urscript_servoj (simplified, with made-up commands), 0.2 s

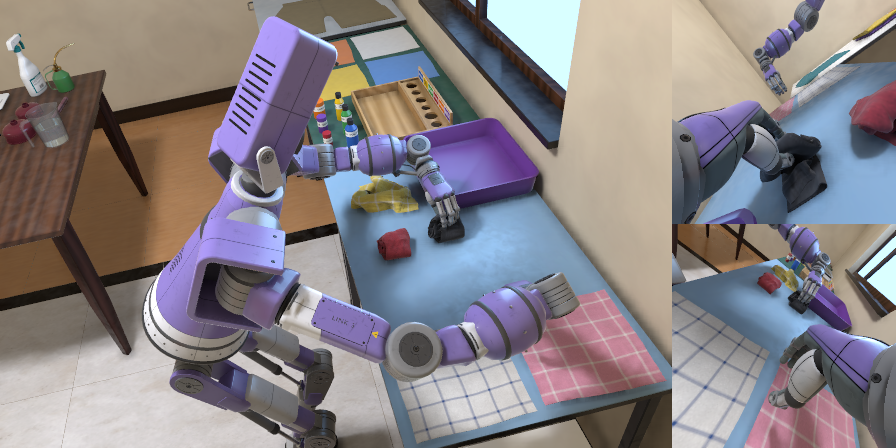R joints 93 25 -58 55 96 -83 -78, 585 -109 854, 0 0 -100, -17 99 0, 48, tips 15 15 124, 21 78 126, 4 79 125, -12 79 122. L joints 49 48 -16 70 113 -76 -89, 503 286 810, 16 -42 -89, -26 86 -45, 7, tips 16 -36 124, 21 -58 126, 4 -58 125, -13 -52 122. Torso joints 404. Base. Camera 302 -881 1876, -6 75 -66, 99 -3 -13
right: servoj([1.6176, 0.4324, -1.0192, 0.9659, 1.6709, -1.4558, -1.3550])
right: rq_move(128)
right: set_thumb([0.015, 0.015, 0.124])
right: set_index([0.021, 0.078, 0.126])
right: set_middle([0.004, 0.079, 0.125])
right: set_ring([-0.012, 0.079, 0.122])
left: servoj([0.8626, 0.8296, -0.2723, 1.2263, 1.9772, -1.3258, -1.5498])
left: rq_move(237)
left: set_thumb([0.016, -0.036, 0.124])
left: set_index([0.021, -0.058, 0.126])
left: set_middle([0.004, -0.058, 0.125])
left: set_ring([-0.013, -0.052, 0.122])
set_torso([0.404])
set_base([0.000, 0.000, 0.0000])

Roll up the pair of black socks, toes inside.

right: rq_move(127)
left: servoj([0.8586, 0.8168, -0.2568, 1.1833, 2.0012, -1.3477, -1.5956])
left: rq_move(255)
left: set_thumb([0.016, -0.045, 0.121])
left: set_index([0.021, -0.050, 0.123])
left: set_middle([0.005, -0.054, 0.124])
set_base([0.000, 0.000, -0.0001])
